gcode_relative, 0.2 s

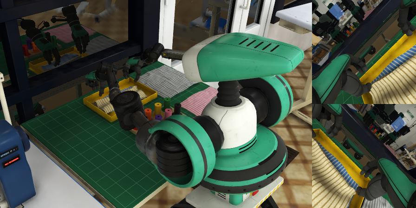R 756 -214 871, 15 1 -99, 96 26 14, 33, tips 15 23 124, 24 71 126, 6 71 125, -10 40 66, -21 40 59. L 769 -23 870, 14 0 -99, -98 16 -14, 34, tips 15 -22 124, 24 -71 126, 6 -71 125, -10 -40 66, -21 -39 60. Base. Camera -402 762 1764, 58 -58 -57, -69 -73 4

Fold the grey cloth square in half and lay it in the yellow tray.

T1 G91 G1 X-3.7 Y0.1 Z19.6 A0.0 B0.0 C0.0 S33.3
T2 G91 G1 X-4.5 Y-0.1 Z19.6 A0.0 B0.0 C0.0 S33.9
